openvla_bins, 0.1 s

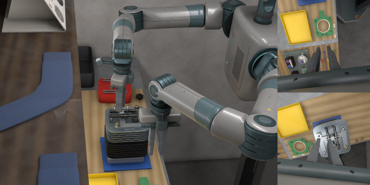R -72 53 1806, -6 81 58, 26 -55 79, 24. L 57 194 1552, -7 81 58, 99 -3 16, 22. Base. Camera 1394, 6 -81 -58

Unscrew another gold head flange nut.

127 133 131 128 128 128 48 128 128 128 128 128 128 43 128 128 128
